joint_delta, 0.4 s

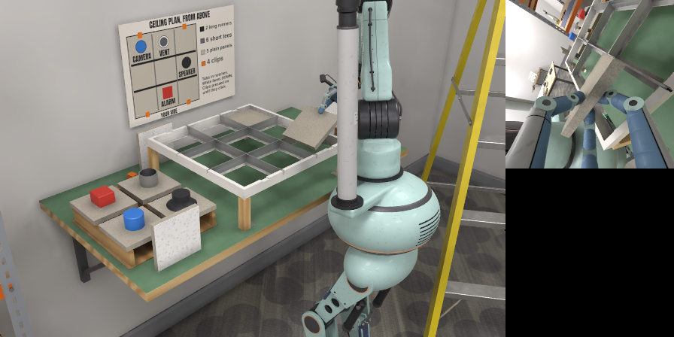R joints 50 23 126 38 88 14, 242 -76 215, 1 90 -44, 1 -44 -90, 20, tips 0 -17 146, 15 10 145, -16 9 145. Torso joints 303. Base. Camera -790 1264 891, 63 -62 -47, -70 -72 0

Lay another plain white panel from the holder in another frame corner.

R497590479504493449485t500513494i496492497m504491497 B500500500
